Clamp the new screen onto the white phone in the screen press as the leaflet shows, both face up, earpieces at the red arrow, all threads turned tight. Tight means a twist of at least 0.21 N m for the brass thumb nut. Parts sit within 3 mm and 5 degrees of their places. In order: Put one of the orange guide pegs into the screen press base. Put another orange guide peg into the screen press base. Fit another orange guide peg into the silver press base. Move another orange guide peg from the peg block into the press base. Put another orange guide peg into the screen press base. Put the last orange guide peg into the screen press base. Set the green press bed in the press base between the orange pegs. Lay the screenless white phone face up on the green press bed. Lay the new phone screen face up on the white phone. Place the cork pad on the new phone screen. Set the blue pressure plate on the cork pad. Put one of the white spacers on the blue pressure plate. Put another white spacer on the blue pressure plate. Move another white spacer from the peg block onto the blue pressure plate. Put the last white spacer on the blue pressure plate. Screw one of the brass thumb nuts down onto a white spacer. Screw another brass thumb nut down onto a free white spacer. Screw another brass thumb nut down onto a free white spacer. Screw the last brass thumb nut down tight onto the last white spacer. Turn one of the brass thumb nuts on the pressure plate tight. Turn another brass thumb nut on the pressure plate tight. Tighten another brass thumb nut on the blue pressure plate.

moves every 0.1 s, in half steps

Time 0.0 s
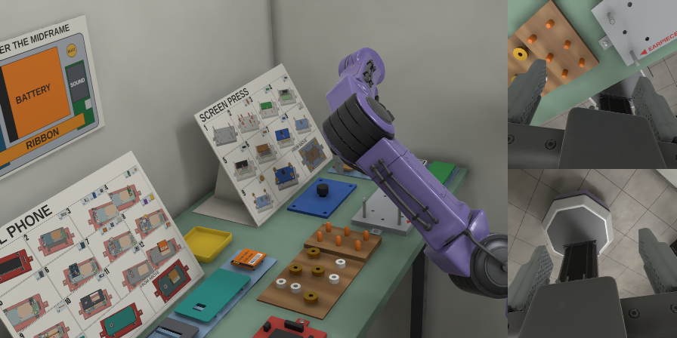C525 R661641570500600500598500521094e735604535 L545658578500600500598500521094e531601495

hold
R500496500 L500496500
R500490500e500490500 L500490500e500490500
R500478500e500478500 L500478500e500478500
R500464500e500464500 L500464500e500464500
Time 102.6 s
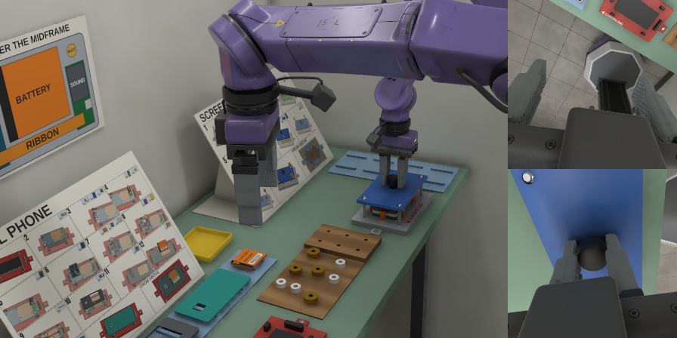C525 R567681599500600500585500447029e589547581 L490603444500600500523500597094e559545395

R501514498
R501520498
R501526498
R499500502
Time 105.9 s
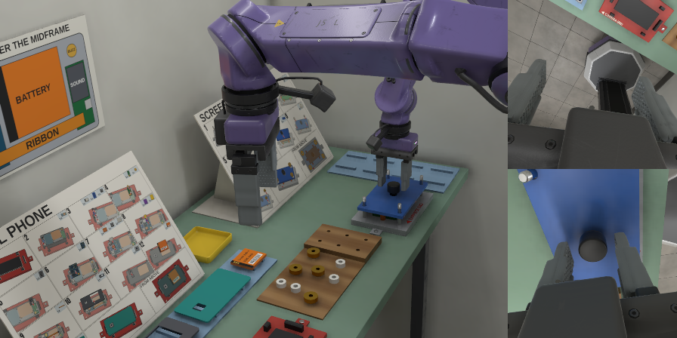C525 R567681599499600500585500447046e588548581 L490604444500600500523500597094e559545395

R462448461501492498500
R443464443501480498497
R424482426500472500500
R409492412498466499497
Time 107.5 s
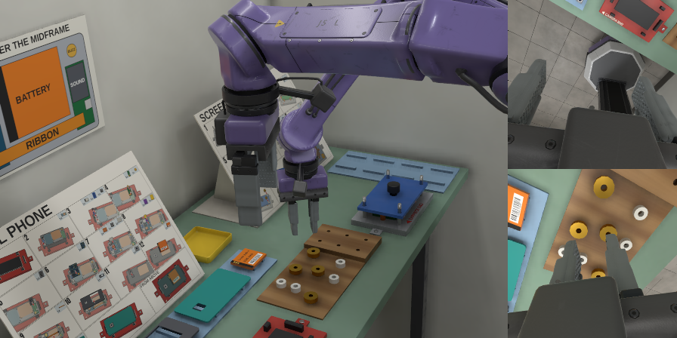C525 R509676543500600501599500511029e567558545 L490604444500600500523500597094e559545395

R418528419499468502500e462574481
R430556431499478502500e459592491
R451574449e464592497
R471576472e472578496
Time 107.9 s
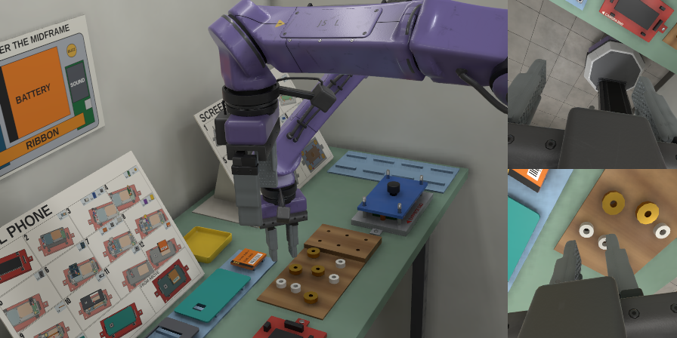C525 R498684532500600500597499523029e561571542 L490604444500600500523500597094e559545395

R486556489
hold
hold
hold
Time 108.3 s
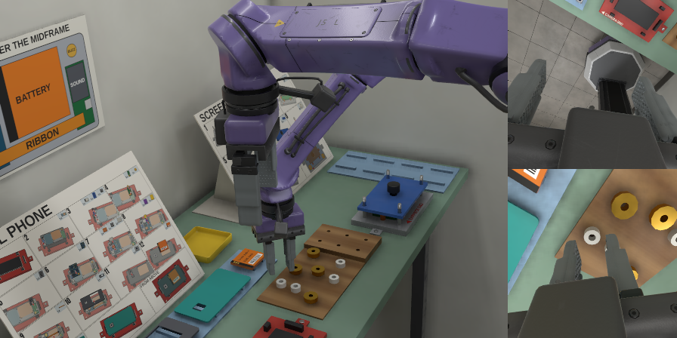C525 R497689531500600500597500523029e559578542 L490604444500600500523500597094e559545395

hold
hold
R500500500
hold
R502500501
hold
hold
R499500502
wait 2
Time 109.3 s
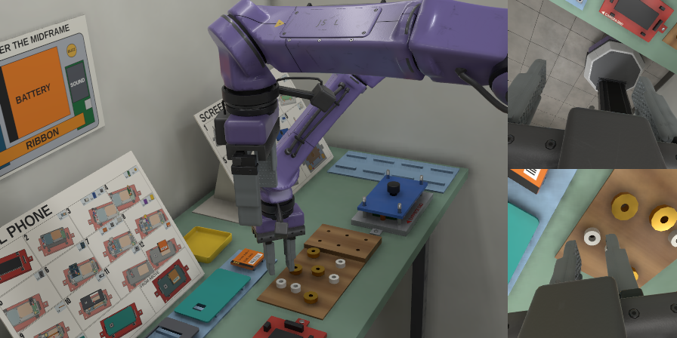C525 R497689532500600500597500523029e559578542 L490604444500600500523500597094e559545395

hold
R499512502
R499522502
R499530502
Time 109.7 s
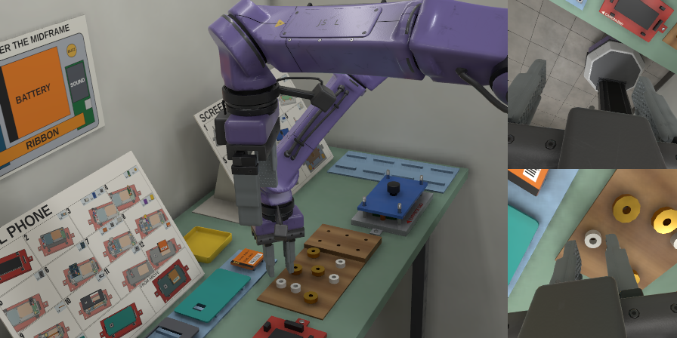C525 R497691532500600500597500523029e558579542 L490604444500600500523500597094e559545395

R499532502
R499532502
R500530500
R500524500
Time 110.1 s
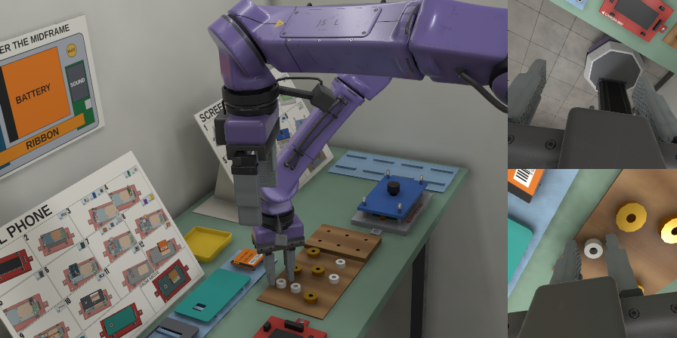C525 R497696532500600500597500523029e557583542 L490604444500600500523500597094e559545395

R500516500
hold
hold
hold
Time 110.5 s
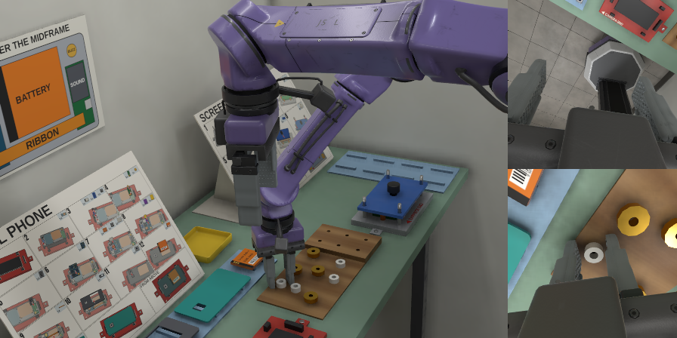C525 R497698532500600500597500523029e557585542 L490604444500600500523500597094e559545395

R500500500500500500471
hold
hold
hold
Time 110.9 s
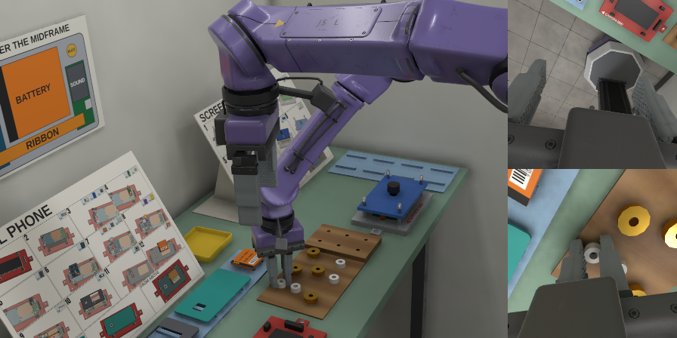C525 R497698532500600500597500523018e557585542 L490604444500600500523500597094e559545395

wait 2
R502482501
R502458501
R505426504
R514406508
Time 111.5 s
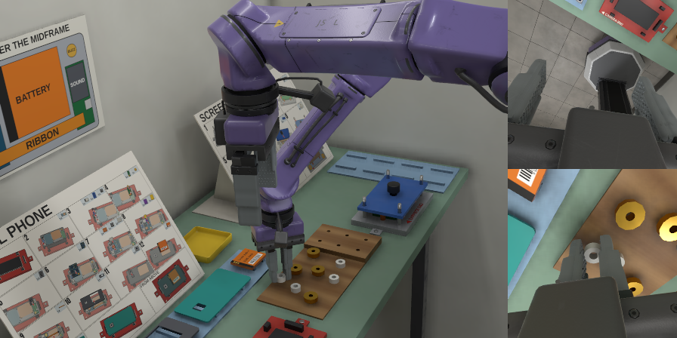C525 R497693532499600500597501523018e558580542 L490604444500600500523500597094e559545395

R539402525
R567414544
R593442562
R611468576
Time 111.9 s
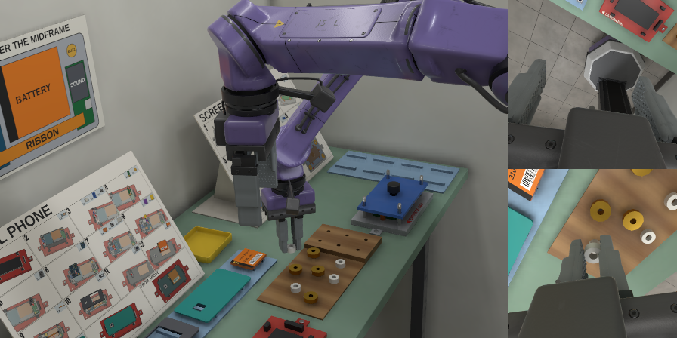C525 R505679537499600500597501523018e564564545 L490604444500600500523500597094e558545395

R620488580e547426554
R623496583
R625500584
R625500584
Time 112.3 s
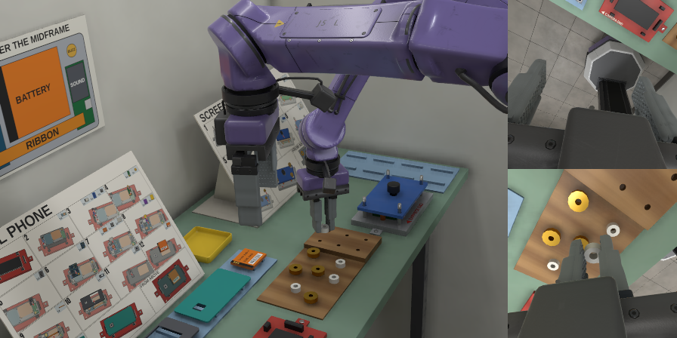C525 R523677550499600500597501523018e571553553 L490604444500600500523500597094e559545395

R625500584
R626500582
R626500582
R624502581
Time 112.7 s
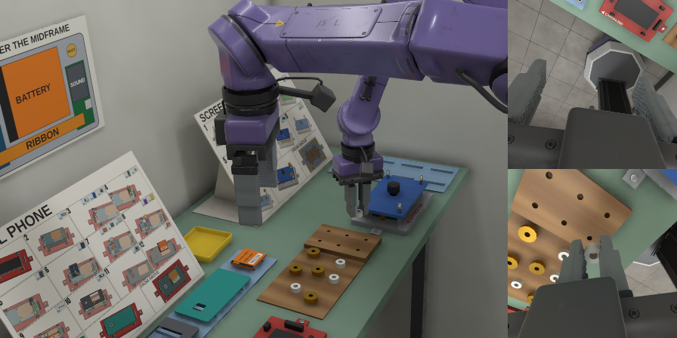C525 R543677563499600500597501523018e579546561 L490604444500600500523500597094e559545395

R622504581
R617508578
R595516563
R570522547
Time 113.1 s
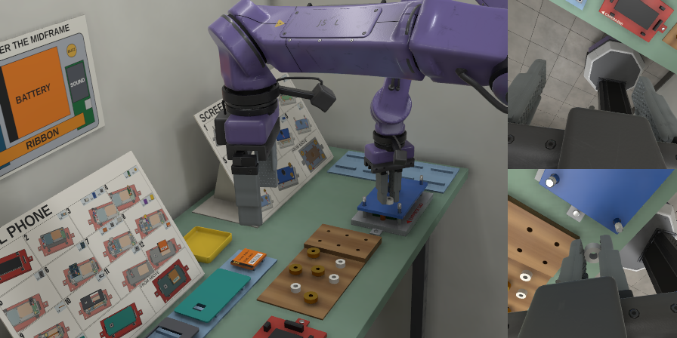C525 R561678575499600499597501523018e586543570 L490604444500600500523500597094e559545395

R542520527
hold
hold
R502502501
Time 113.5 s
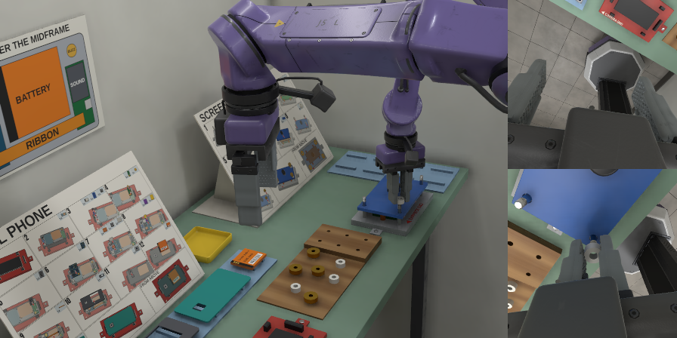C525 R566681578500600500597500523018e586544573 L490604444500600500523500597094e559545395

hold
hold
R500502500
R502504501
R502512501
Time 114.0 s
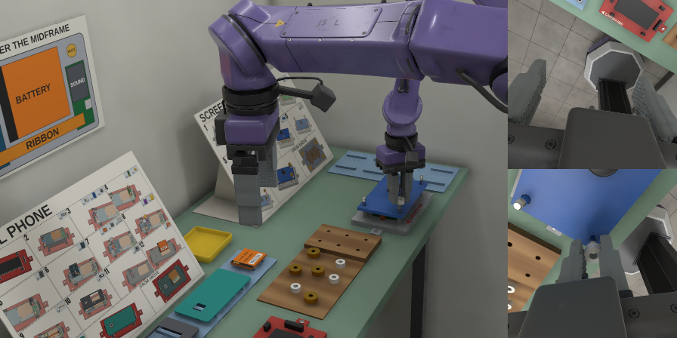C525 R566681579500600500597500523018e586544573 L490604444500600500523500597094e559545395

R502522501
R500530500
R500534500
R500528500
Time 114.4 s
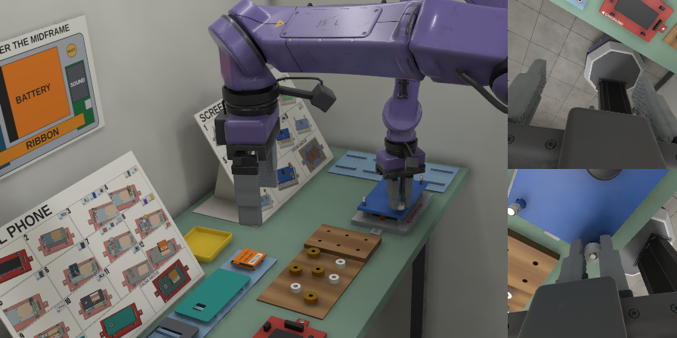C525 R566685579500600500597500523018e583547574 L490604444500600500523500597094e559545395

R500520500
R500512500
hold
hold
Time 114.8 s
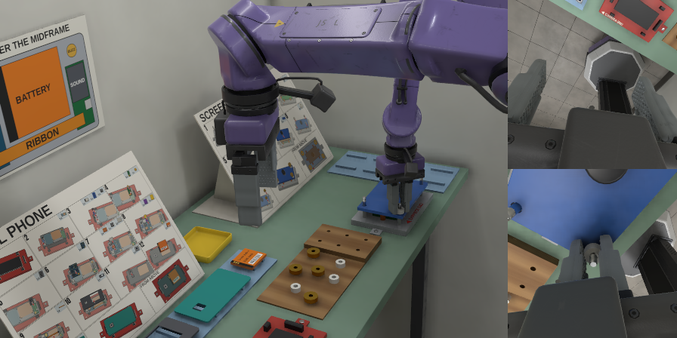C525 R566687579500600500597500523018e581550574 L490604444500600500523500597094e559545395

hold
R501500498500500500512
hold
R500500500
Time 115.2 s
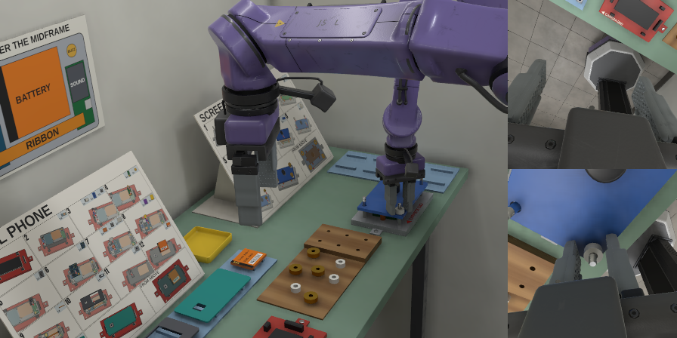C525 R566687579500600500597500523030e581550574 L490604444500600500523500597094e559545395

hold
R500488500
R502470501
R495452494
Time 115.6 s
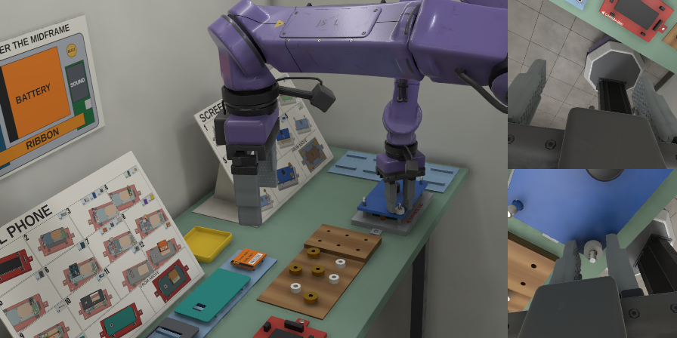C525 R566685579500600500597500523030e582548574 L490604444500600500523500597094e559545395

R481440483
R458442460
R430456433
R408472413e478494437
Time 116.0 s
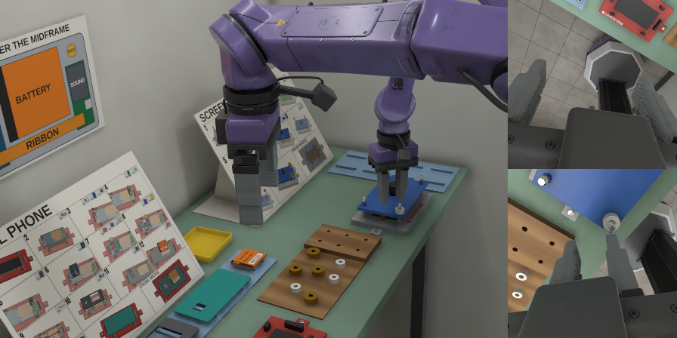C525 R559677572499600500597500523030e586542568 L490603444500600500523500597094e559545395

R395486401e463510433
R388496396e455522434
R390508394e447532434
R396526396e441548436
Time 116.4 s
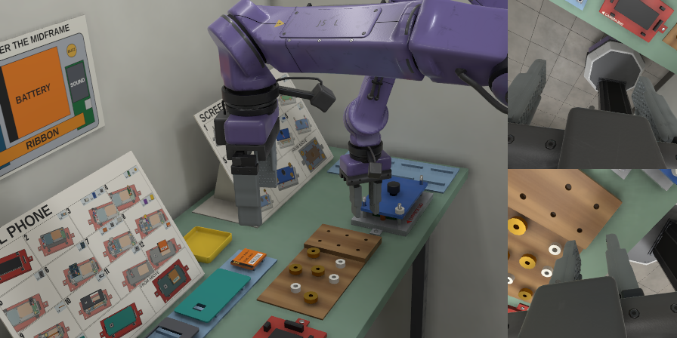C525 R542676557500600501597500523030e579545557 L490604444500600500523500597094e559545395

R403548403e434566441
R420566420
R446572446
R470562470
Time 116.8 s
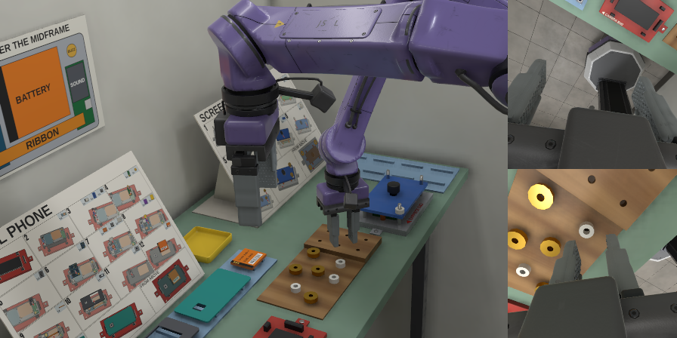C525 R530686545500600500597499523030e569555549 L490604444500600500523500597094e559545395

R489540489
hold
hold
hold
hold
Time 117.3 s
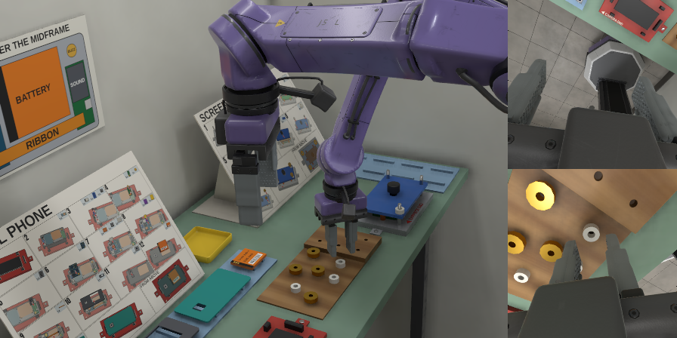C525 R529689544500600500597500523030e567559548 L490603444500600500523500597094e559545395

R498512499
R498522499
R498530499
R500532500
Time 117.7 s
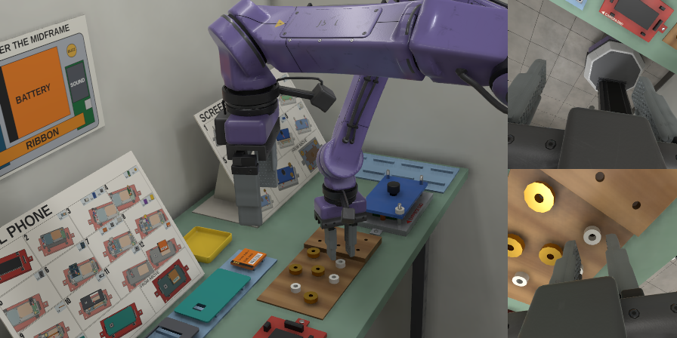C525 R529692544500600500597500523030e565561547 L490604444500600500523500597094e559545395

R500532500
R500530500
R500524500
R500516500
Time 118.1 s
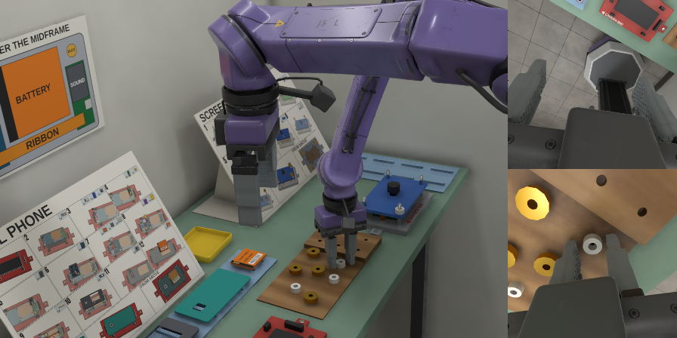C525 R529697544500600500597500523030e563565547 L490604444500600500523500597094e559545395

R500508500
hold
hold
R500500500500500500470
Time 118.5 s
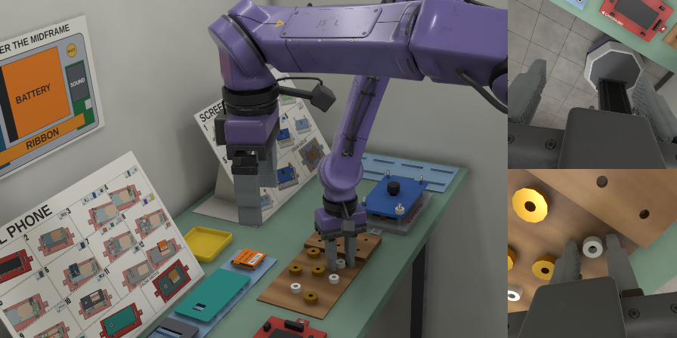C525 R529698544500600500597500523030e563566547 L490604444500600500523500597094e559545395

hold
hold
hold
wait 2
R502478501
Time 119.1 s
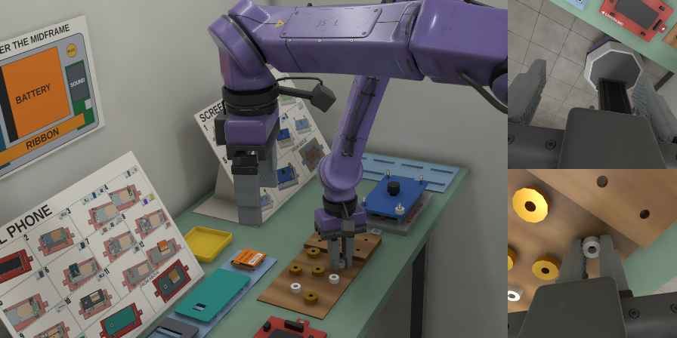C525 R529698544500600500597500523018e563566547 L490604444500600500523500597094e559545395

R502452501
R507418508
R517396518
R540400543
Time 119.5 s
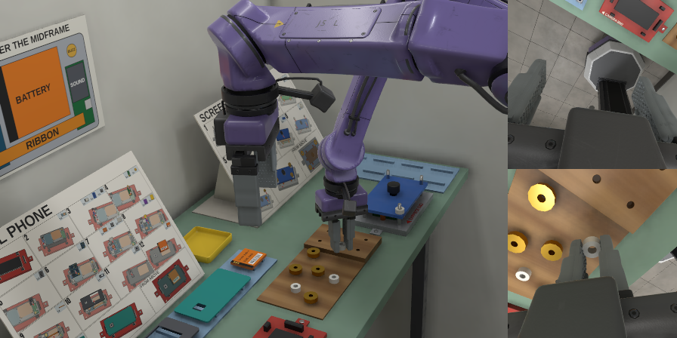C525 R530685545499600500597501523018e568557548 L490604444500600500523500597094e559545395

R563420569
R583452592
R593478605
R598494612e547472580
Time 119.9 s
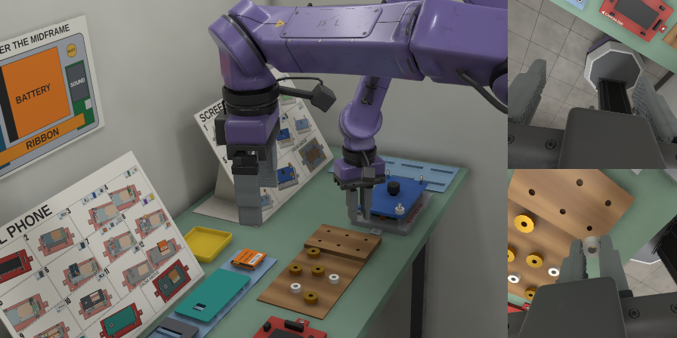C525 R542677559499600500597501523018e577547556 L490604444500600500523500597094e559545395

R600498613e548478582
R601500611e552482580
R601500611e554486577
R601502611e560490577
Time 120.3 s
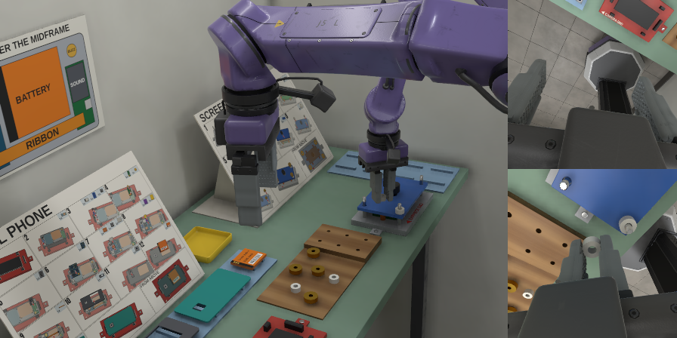C525 R558677577499600499597501523018e585543570 L490604444500600500523500597094e559545395

R600500613e565492576
R601500614e571496575
R601500614e575498573
R600504613e579504571
